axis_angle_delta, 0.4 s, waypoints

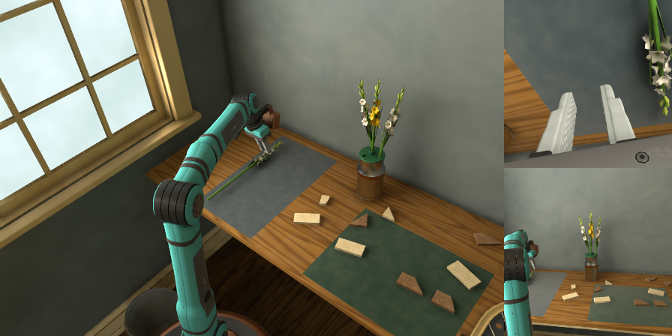R 718 52 153, 12 -22 -97, 40 90 -15, 27. Camera -494 -658 1281, 63 41 -66, 46 -88 -11

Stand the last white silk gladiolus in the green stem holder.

position: -1.7 7.9 -4.4; rotation: 0.67 0.69 0.29 19.1; gripper: 2.8
